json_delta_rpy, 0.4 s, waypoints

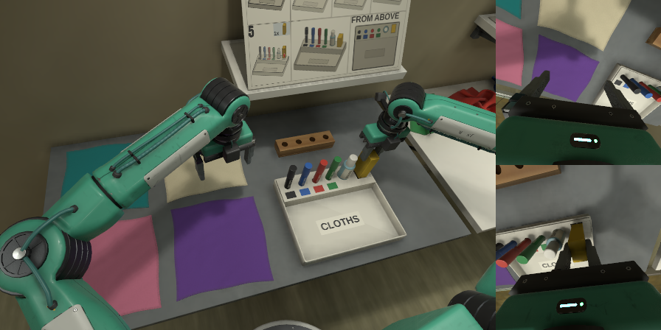R 512 -413 931, 0 0 -100, -18 -98 0, 28. L 591 10 1008, 0 0 -100, 0 -100 0, 110. Base. Camera 220 166 1601, 49 -29 -82, -43 -90 6

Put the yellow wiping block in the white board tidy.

{"right": {"position": {"x": 0.0, "y": 0.4, "z": -25.6}, "grip": 0.00}, "left": {"rotation": {"roll": -0.1, "pitch": -0.1, "yaw": 0.0}}}
